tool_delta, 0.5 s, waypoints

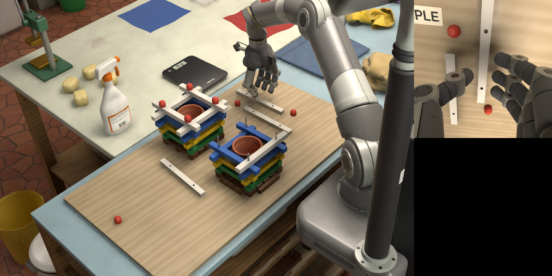R 84 1162 1639, 0 100 -1, 69 1 73, 28, tips 0 -27 176, 30 25 178, 0 24 178, -30 25 178. Base. Camera 1244, -6 64 77, 100 9 0

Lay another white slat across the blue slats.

R504502543499501501501t500500500i500500500m500500500r500500500 B500500500
